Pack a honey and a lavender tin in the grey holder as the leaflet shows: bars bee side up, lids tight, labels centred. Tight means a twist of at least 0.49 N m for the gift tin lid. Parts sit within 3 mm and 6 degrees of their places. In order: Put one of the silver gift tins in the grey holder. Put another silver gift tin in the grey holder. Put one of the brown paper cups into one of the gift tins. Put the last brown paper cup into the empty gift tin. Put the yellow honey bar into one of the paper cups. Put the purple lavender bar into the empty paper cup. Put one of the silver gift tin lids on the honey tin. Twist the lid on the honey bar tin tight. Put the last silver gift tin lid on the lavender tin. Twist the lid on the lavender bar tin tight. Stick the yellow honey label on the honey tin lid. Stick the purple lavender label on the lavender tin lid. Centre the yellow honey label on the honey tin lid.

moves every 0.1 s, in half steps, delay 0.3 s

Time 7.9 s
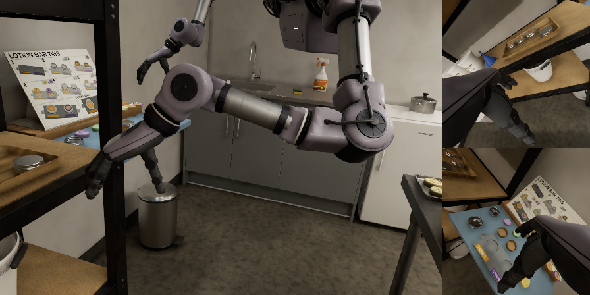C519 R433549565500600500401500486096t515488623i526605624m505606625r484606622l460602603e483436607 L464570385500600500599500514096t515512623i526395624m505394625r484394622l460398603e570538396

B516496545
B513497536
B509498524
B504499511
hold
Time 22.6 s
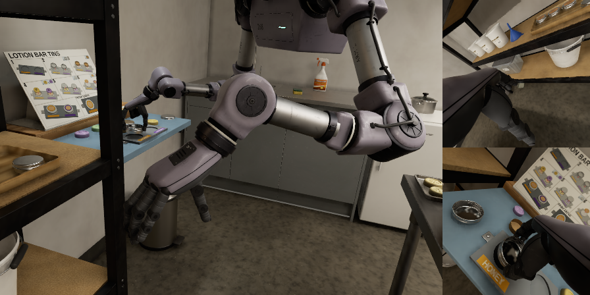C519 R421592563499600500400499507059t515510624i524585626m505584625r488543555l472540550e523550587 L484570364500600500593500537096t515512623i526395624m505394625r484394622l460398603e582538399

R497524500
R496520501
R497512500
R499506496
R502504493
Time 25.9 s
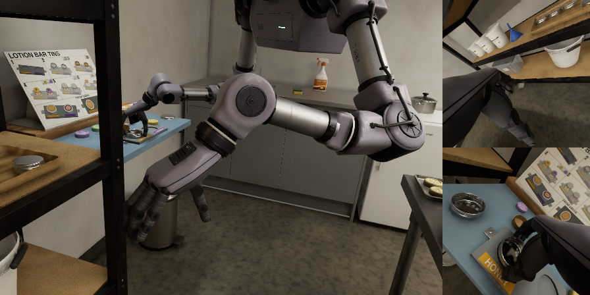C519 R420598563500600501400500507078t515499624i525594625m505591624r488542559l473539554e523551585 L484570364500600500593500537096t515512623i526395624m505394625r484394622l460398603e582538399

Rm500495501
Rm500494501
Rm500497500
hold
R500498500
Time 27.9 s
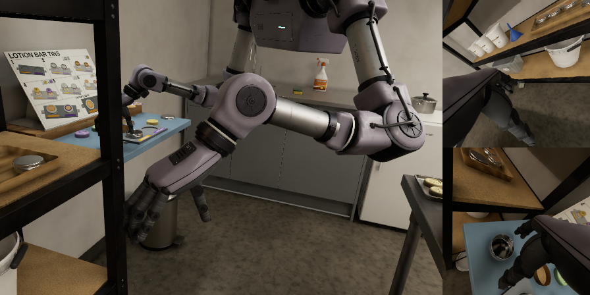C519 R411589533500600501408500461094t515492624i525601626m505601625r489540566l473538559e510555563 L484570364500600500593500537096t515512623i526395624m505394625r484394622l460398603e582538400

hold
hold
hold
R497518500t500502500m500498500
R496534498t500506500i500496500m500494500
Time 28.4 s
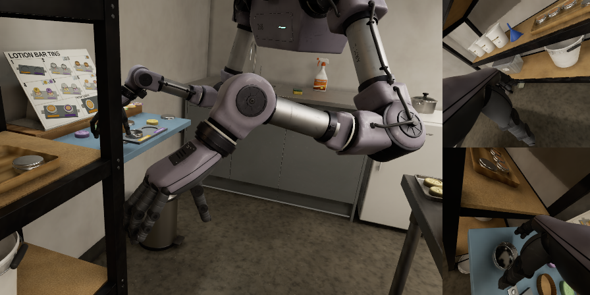C519 R409589529500600500410500456094t515492624i525601626m505601625r489540566l473538559e507555559 L484570364500600500593500537096t515512623i526395624m505394625r484394622l460398603e582538400

R497542497t500509500i499493500m500491500
R499540498t500510500i499491499m500489500
R500530500t500511500i499491499m500489500
R500518500t500511500i499490500m500489500
Rt500505500i499495500m500495500
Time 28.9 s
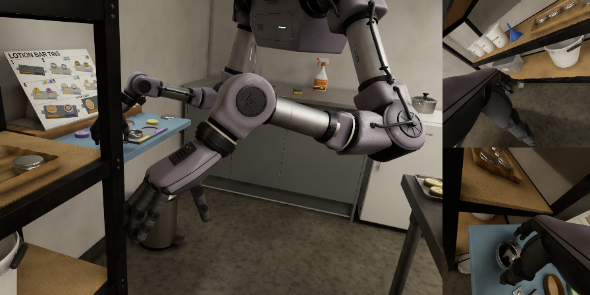C519 R409596529500600500410500456081t515499624i525595626m505594625r489540566l473538559e508555558 L484570364500600500593500537096t515512623i526395624m505394625r484394622l460398603e582538399

R500502500t500504500i499495500m500495500
Rt500499500i500496500m500501500
Rt500501500i500499500m500499500
Rt500510500i500497500m500496500r500500499l500500499
Rt501520499i500493500m500491499r500500497l500500497
Rt501525497i499489499m500489498
Rm500488498r500500497
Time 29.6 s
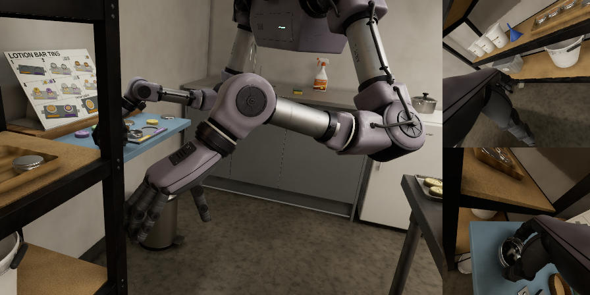C519 R409599529500600500410500456062t515508624i524585625m505584625r489540566l473538559e508555558 L484570364500600500593500537096t515512623i526395624m505394625r484394622l460398603e582538399

Rt501524496i499487499m500487497r500500497l500500498
Rt502523497i499488499l500500498
Rt502522497r500500497l500500498
Rt502521497i499489499m500488498r500501497l500501498
Rt502520498i499490500m500489499l500501498
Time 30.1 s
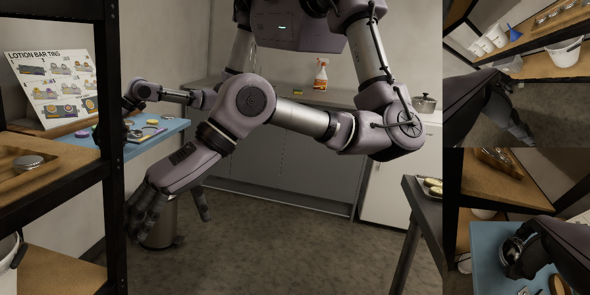C519 R409599529500600500410500456059t515510624i524584625m505584625r489540561l473538555e508555558 L484570364500600500593500537096t515512623i526395624m505394625r484394622l460398603e582538399

R498496501t502519498i499491500m500490499r500501497l500501498
R501476504r500501498l500501498
R505454515498504501500t502518498m500490498r500501498
R517452548500522500500r500501499l500501499
R527464582500540500500
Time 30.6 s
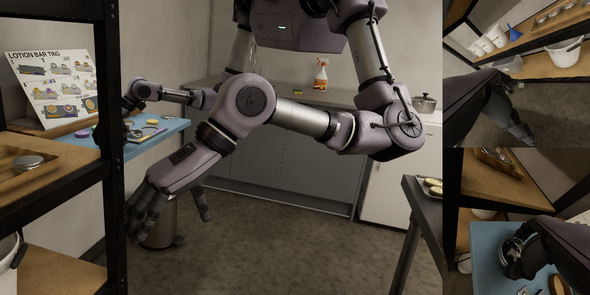C519 R409597529500600500410500456059t515510624i524584626m505584626r488542557l472539552e508555559 L484570364500600500593500537096t515512623i526395624m505394625r484394622l460398603e582538399

R534482602500550500500
R537494608500552500500
R537500611500554500500
R537500611502554499500
R535500606502552499500
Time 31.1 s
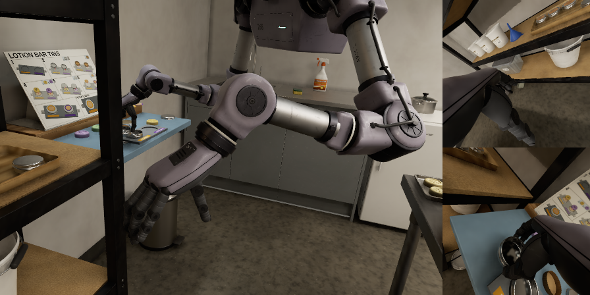C519 R415589547500600500401500484059t516509624i524584626m505583625r488543556l472540551e515555571 L484570364500600500593500537096t515512623i526395624m505394625r484394622l460398603e582538399

R535500606500552500500
R537502608500552500500
R535504606500552500500
R526510580500540500500
R518516553502526499500
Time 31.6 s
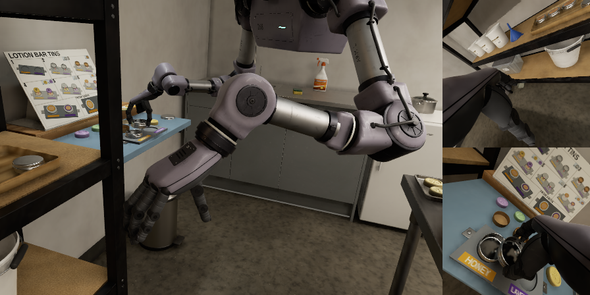C519 R426589579500600500407500536059t516509624i524584626m505583625r488543556l472540551e525543601 L484570364500600500593500537096t515512623i526395624m505394625r484394622l460398603e582538399

R509514526502512499500
R505508512502506499500
R501502504
hold
hold
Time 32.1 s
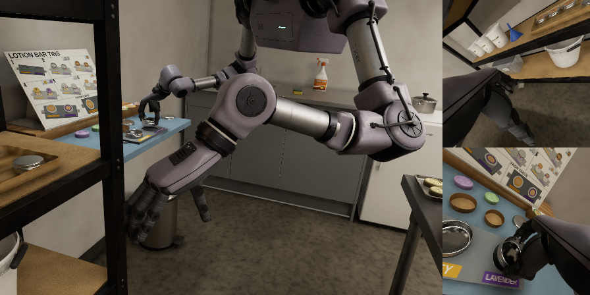C519 R430592592500600500417500555059t516509624i524584626m505583625r488543556l472540551e527536610 L484570364500600500593500537096t515512623i526395624m505394625r484394622l460398603e582538399

R499512498
R499522498
R499524498t500519498
R497518500
R497512497
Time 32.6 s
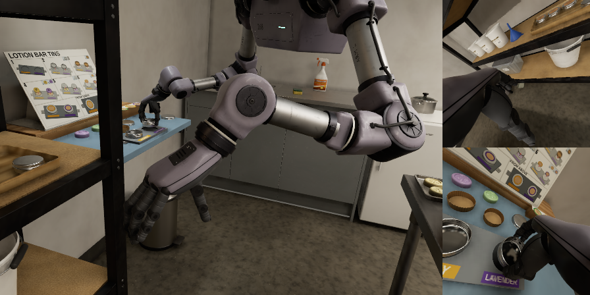C519 R430594592500600500417500556059t516509624i524584626m505583625r488543556l472540551e527537610 L484570364500600500593500537096t515512623i526395624m505394625r484394622l460398603e582538400

R498506494498500501500
R502504496
R503504497
R506502500
R507502502
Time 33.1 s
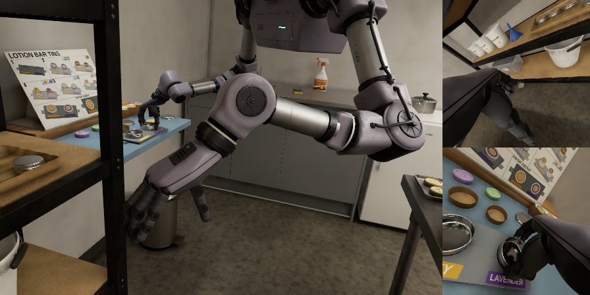C519 R430597591500600500417500556059t514510624i524584626m505584625r488543556l472540551e527540606 L484570364500600500593500537096t515512623i526395624m505394625r484394622l460398603e582538400

R504504505
R502504506
R501504507t502519498
R497502505
R495502504
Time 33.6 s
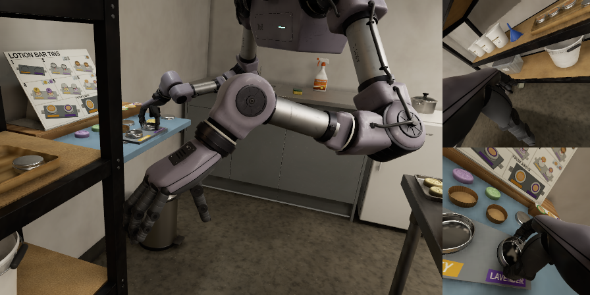C519 R430598591500600499417500556059t515510624i524584626m505584625r488543556l472540551e528539606 L484570364500600500593500537096t515512623i526395624m505394625r484394622l460398603e582538399

R496502501
R499502498
R502502499
hold
hold
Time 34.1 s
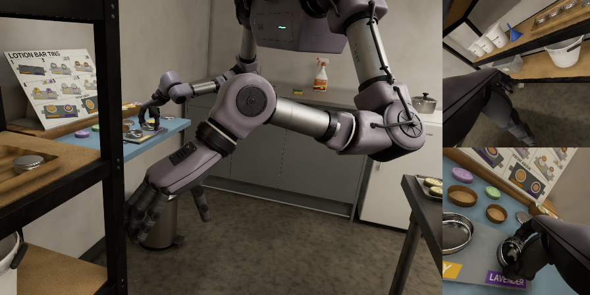C519 R430598592500600500417500556059t516509624i524584626m505583625r488543556l472540551e528540606 L484570364500600500593500537096t515512623i526395624m505394625r484394622l460398603e582538399

Rt500510500i500496500m500496500
Rt501500500i500499500m500499500
Rt500499500i500501500m500501500
hold
Rt499500500i500501500m500502500
Rt500499500i500502500m500502500
Rt500496500i501506500m500507500
Rt500492500i501511500m500511500r500498505l500499504
Rt500491500i501514499m500516500r500499505
Rt499492500i501511499m500517500r500500506l500499504
Ri500504500m500514500r500499505l500499504
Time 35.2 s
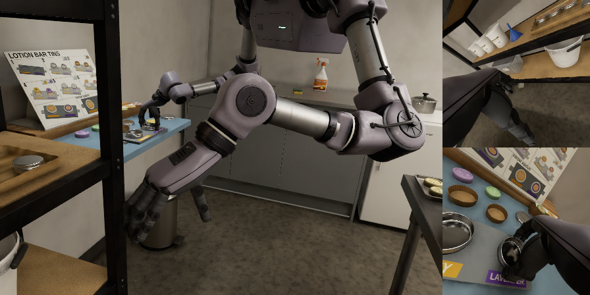C519 R430598591500600500417500556065t516505624i524586626m505585625r488543556l472540551e528540606 L484570364500600500593500537096t515512623i526395624m505394625r484394622l460398603e582538400

Rm500506500r500499505l500499504
R500498500i500498500m500496500
R500494500m500493500l500499502
R499484498
R497468497
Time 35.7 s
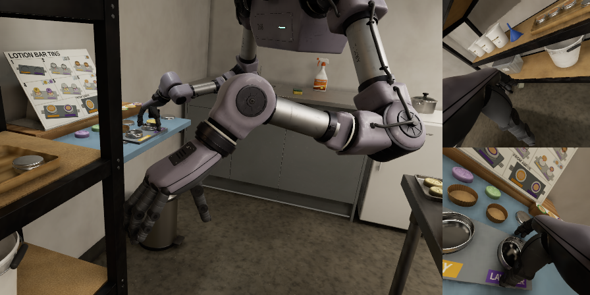C519 R430598591500600500417500556092t515495624i525599625m505605625r489540565l473538558e528540606 L484570364500600500593500537096t515512623i526395624m505394625r484394622l460398603e582538399

R480458486500502500500
R457460468500508500500
R436472449500514500500
R428488440502516499500
R426498437502516499500
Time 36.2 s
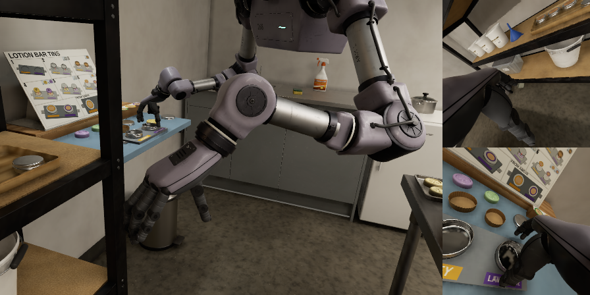C519 R429593591500600500417500556088t515495624i525598625m505599625r489540566l473537560e526539607 L484570364500600500593500537096t515512623i526395624m505394625r484394622l460398603e582538399

R426500437500516500500
R425500440500516500500
R427500442501516502500
R437500448501514502500
R453500461501510502500
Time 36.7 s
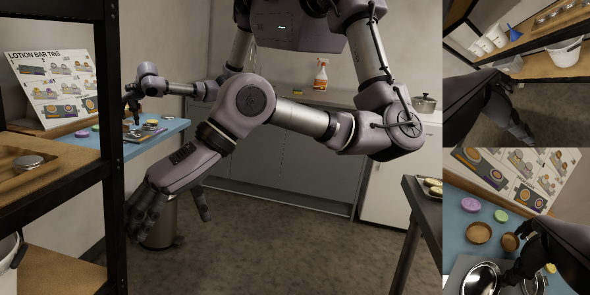C519 R410589576500600499426501567088t515495624i525598625m505599625r489540566l473537560e508552579 L484570364500600500593500537096t515512623i526395624m505394625r484394622l460398603e582538400

R471500478500506500500
R485500489
hold
hold
hold
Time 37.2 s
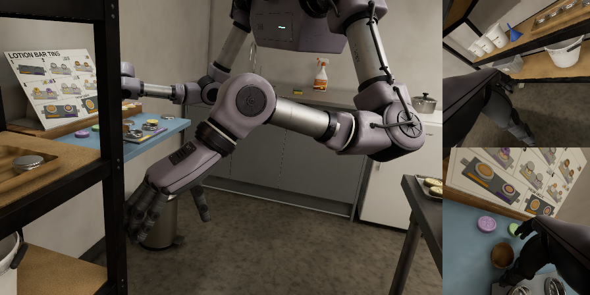C519 R395589564500600500434500575088t515495624i525598625m505599625r489540566l473537560e492551560 L484570364500600500593500537096t515512623i526395624m505394625r484394622l460398603e582538400

hold
R498518501501502502500t500502500i500496500m500498500
R497536500t500505500i499493500m500494500
R499544498t500508500i499490500m500491500
R499542498t500510500i499490500m500489500
R500532500t500511500m500489500
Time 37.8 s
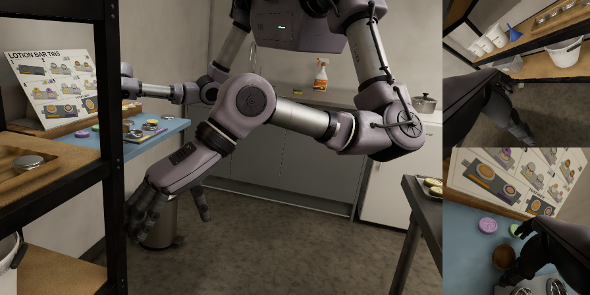C519 R395591564500600500434500575086t515496625i525596625m505598625r489540566l473537560e492551559 L484570364500600500593500537096t515512623i526395624m505394625r484394622l460398603e582538399

R500518500t500510500i499494500m500495500
R498508501t500504500i500496500m500495500
Rt500503500
R500500500m500498500
Rt500503500i500498500r500500498l500500498
